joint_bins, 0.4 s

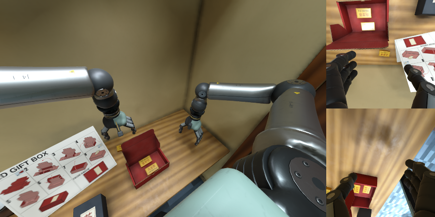R joints 102 78 -115 115 -74 4 -77, 399 -400 959, -5 13 -99, -93 -38 0, 102, tips 0 -60 145, 23 59 147, 0 59 147, -23 58 147. L joints 118 2 -113 94 -66 19 87, 524 -43 1097, 13 -1 -99, 8 100 0, 101, tips 0 60 145, 23 -59 147, 0 -59 147, -23 -59 147. Torso joints 814. Base. Camera 127 -46 1549, 64 -39 -66, -52 -86 0

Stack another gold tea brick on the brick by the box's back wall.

128 128 128 128 128 128 128 208 128 128 128 128 128 128 128 128 128 128 128 128 104 119 107 69 138 132 76 207 128 128 128 128 128 128 128 128 128 128 128 128 128 128 128 128
